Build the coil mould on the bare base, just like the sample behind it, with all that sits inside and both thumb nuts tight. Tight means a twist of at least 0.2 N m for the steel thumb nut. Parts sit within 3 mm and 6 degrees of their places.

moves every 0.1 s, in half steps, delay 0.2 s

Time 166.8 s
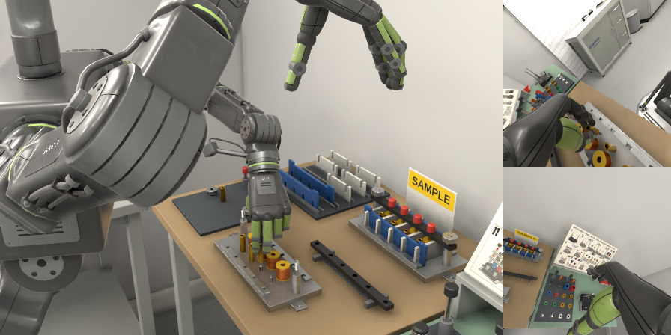C525 R521556420499600500599501511096t515488623i521606624m504606625r487607622l472604602e472546356 L495658489499600498488502599006t515464624i524445626m506443625r490459561l479460555e458606579

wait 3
L498504499
L498508499498500499500
L498510499
L497508501
L497508501
L499510502e503498499
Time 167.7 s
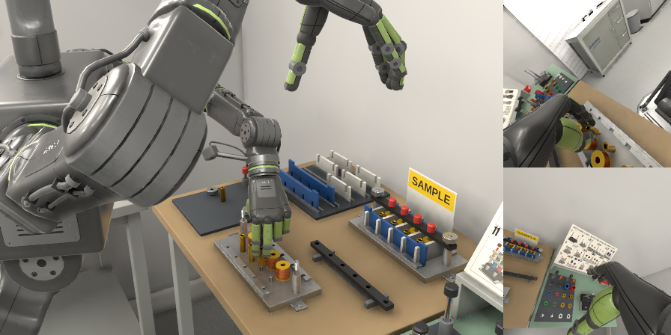C525 R521556420499600500599501511096t515488623i521606624m504606625r487607622l472604602e472546356 L495661489499600497488502599006t515464624i524445626m506443625r490459561l479460555e457607579

L498514499
L498514499
L497508501
hold
hold
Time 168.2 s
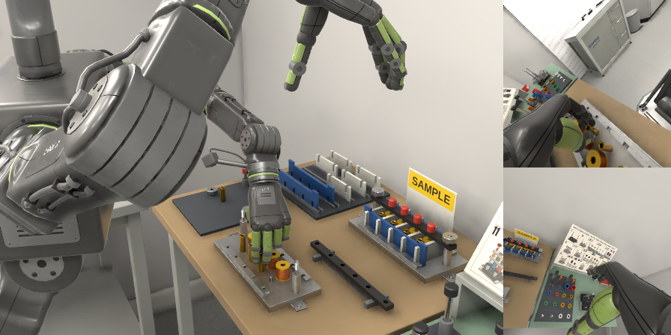C525 R521556420499600500599501511096t515488623i521606624m504606625r487607622l472604602e472546356 L495664489499600497488502599005t515464624i524445626m506443625r490459561l479460555e457608579

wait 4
Lt501498500i500502500
L500500500500502500500t500501500i500501500m500501500
L500500500500500500500t500502500i500498500m500498500
Lt500504500i500495500m500495500
L497498501t500507500i501487500m500492500r500500501l500500501
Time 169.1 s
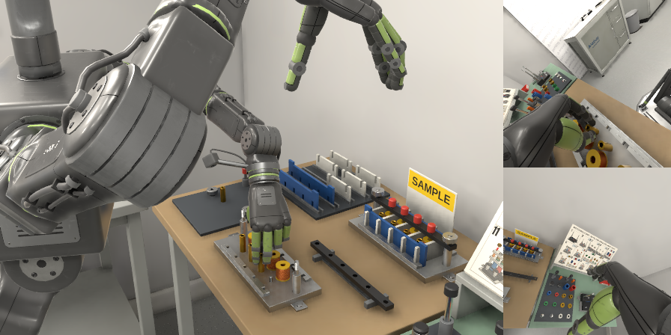C525 R521556420499600500599501511096t515488623i521606624m504606625r487607622l472604602e472546356 L495664489499600497489502599006t515465625i524445626m506443625r490459561l479460555e457608579

L497494501t500504500i500492499m500495500r500500502l500500502
L497476501i499496499
L496458502t500502500i499498500m500497500r500500502l500500502
L491446520r500500502l500500502
L484442542t500502500
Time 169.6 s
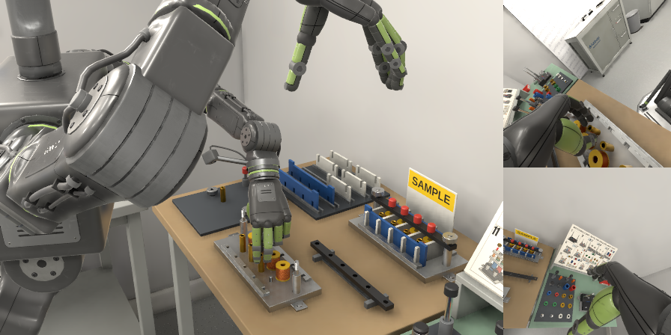C525 R521556420499600500599501511096t515488623i521606624m504606625r487607622l472604602e472546356 L495661489499600497488503599020t515471624i524435625m506436625r490459563l479460557e457607579

L478456564r500500502
L473474581501500498500r500501501
L469488591
L470494594r500501501l501501501
L470496594502500501500
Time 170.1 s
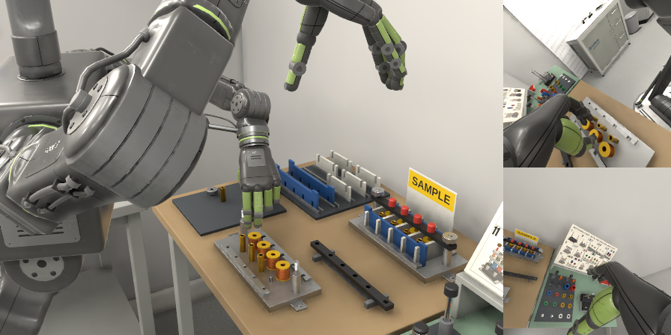C525 R521556420499600500599501511096t515488623i521606624m504606625r487607622l472604602e472546356 L490650505500600498488502599025t515473624i524433626m506433625r490459565l478460559e446600588

L470496594
L469498591
L471498592502500501500
L470498594503500499500
L470496594
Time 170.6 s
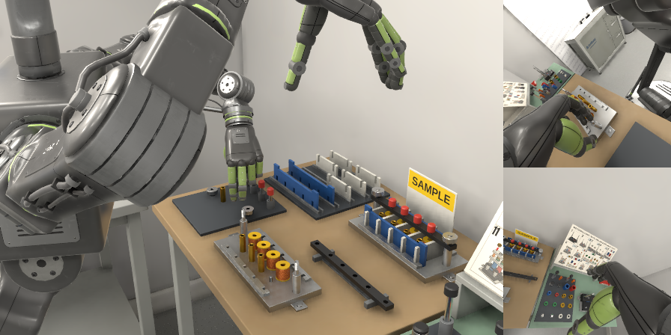C525 R521556420499600500599501511096t515488623i521606624m504606625r487607622l472604602e472546356 L482650531500600498488502599025t515473624i524433626m506433625r490460566l479461560e423591597

L471500588
L473504584502500501500
L477512575
L479520562503500499500
L486530538
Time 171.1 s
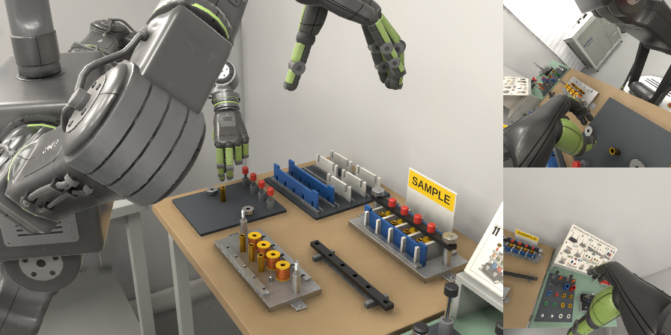C525 R521556420499600500599501511096t515488623i521606624m504606625r487607622l472604602e472546356 L475650554500600499488501599025t515473624i524433626m506433625r490460566l479461560e406583597

L493536517
L497530505
L498518499
L498508499
hold
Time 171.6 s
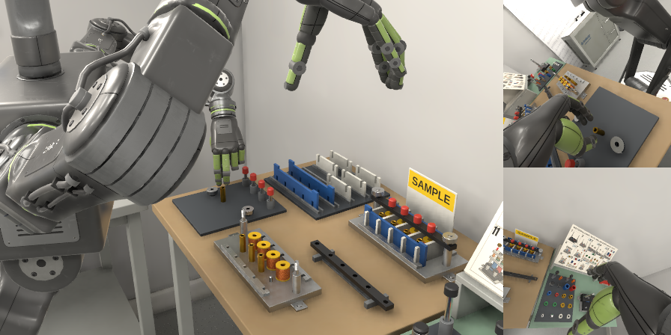C525 R521556420499600500599501511096t515488623i521606624m504606625r487607622l472604602e472546356 L472658564500600500488500599025t515473624i524433626m506433625r490460566l479461560e404582597

hold
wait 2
L499498497
L500498496
L499498495
hold
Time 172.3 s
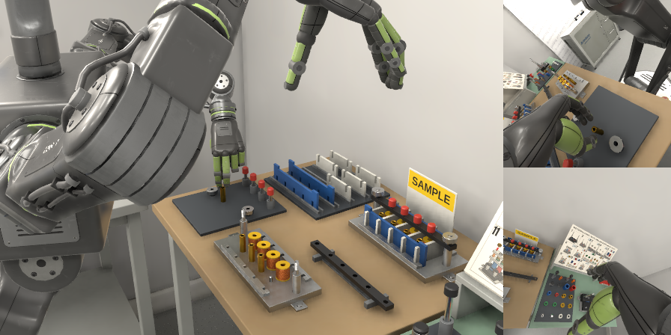C525 R521556420499600500599501511096t515488623i521606624m504606625r487607622l472604602e472546356 L472660564500600500488500599025t515473624i524433626m506433625r490460566l479461560e405582597

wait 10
L498496499
hold
hold
hold
L497506498
